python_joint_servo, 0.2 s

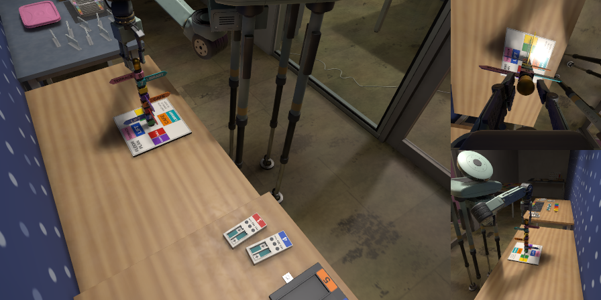R joints 45 118 -56 121 131 -100 140, 500 150 327, 0 0 -100, -78 -63 0, 42. Torso joints 602. Base. Camera 283 1124 944, -7 -65 -76, -99 10 0
arm.servo_j([0.790, 2.055, -0.981, 2.118, 2.295, -1.750, 2.436])
arm.gripper.move(0.042)
torso.move(0.602)
base.move(0.000, 0.000, 0.000)

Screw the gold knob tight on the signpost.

arm.servo_j([0.790, 2.056, -0.982, 2.117, 2.295, -1.749, 2.439])
arm.gripper.move(0.055)
